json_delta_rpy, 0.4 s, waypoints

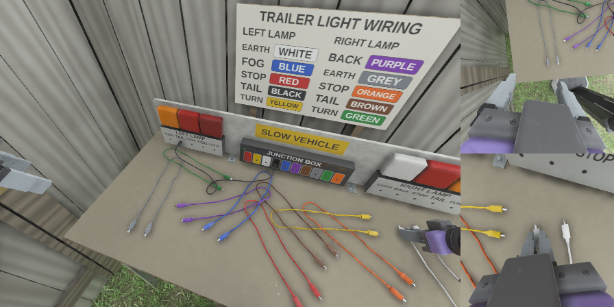R 376 -528 27, 49 10 -87, 18 -98 -1, 11. L 376 405 303, 31 -21 -93, -54 -84 0, 80. Base. Head 0 46. Camera 131 0 627, 69 1 -72, 1 -100 0

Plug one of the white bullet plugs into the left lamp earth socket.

{"right": {"position": {"x": 30.2, "y": 66.9, "z": 48.0}, "rotation": {"roll": 2.5, "pitch": 0.6, "yaw": -3.0}, "grip": 0.00}, "left": {"position": {"x": -0.3, "y": 0.6, "z": -0.1}}}
